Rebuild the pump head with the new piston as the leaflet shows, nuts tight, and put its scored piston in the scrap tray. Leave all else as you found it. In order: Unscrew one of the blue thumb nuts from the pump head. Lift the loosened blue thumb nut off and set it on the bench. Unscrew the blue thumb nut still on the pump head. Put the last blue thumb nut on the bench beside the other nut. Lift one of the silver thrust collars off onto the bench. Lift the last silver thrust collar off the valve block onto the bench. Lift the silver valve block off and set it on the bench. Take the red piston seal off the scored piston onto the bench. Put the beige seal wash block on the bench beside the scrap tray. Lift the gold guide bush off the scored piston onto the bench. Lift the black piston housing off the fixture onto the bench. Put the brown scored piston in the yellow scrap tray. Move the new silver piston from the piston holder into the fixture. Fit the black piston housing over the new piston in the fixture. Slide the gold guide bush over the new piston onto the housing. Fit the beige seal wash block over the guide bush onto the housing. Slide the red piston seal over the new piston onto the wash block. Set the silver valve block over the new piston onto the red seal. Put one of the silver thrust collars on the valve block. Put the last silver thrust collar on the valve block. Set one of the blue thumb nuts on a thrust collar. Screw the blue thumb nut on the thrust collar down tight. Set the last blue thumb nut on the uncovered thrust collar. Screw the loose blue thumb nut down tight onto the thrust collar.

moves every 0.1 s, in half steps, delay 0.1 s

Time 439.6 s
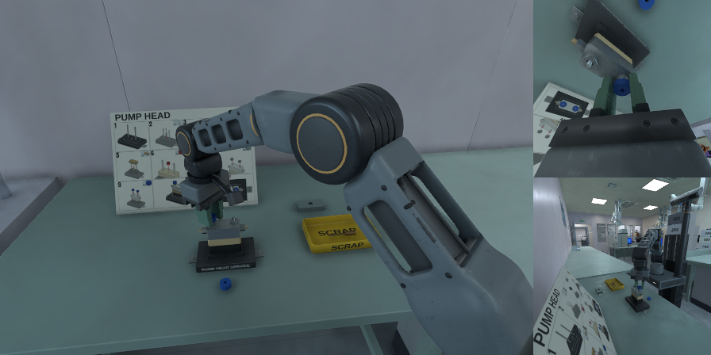C529 R467605390501600500427501431024e523529331

R500500500500608502500
R500500500500610502500
R500500500500610502500
R500500500500610502500
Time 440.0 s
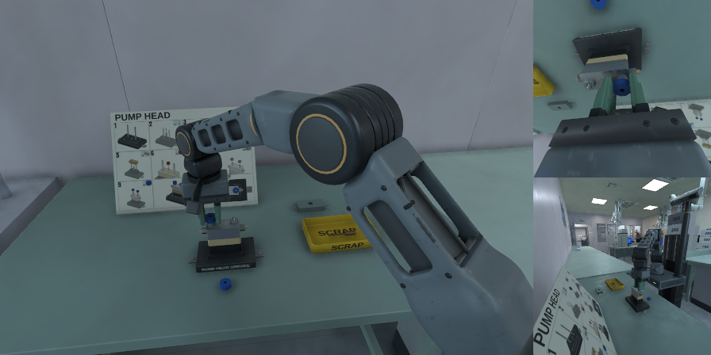C529 R467605390501600500400501505024e523529331

R500500500500604502500
R500500502500568502500
hold
hold
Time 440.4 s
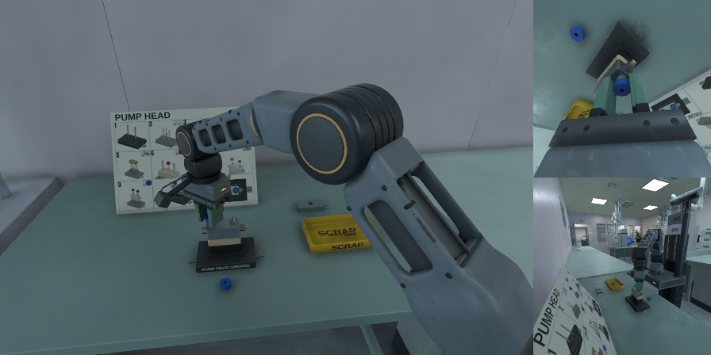C529 R467605390500600500419500558024e523529331

hold
R500500500500504500510
R500500500500504500507
hold
hold
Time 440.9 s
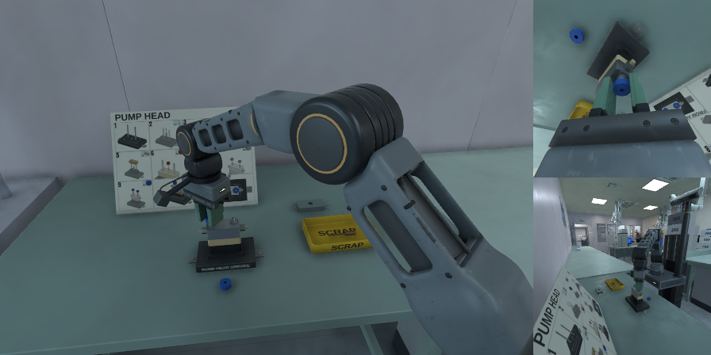C529 R467605390500600500419500559031e523529331

hold
hold
hold
hold
R500484500
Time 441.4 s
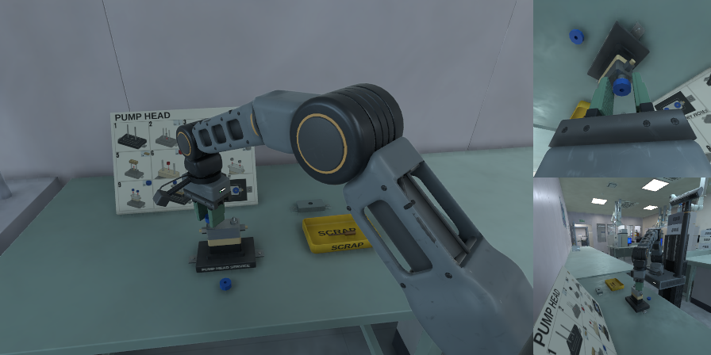C529 R467605390500600500420500560031e523529331

R503468494500504500506
R512466469500524500500
R524476440500544500500
R530504425500552500500
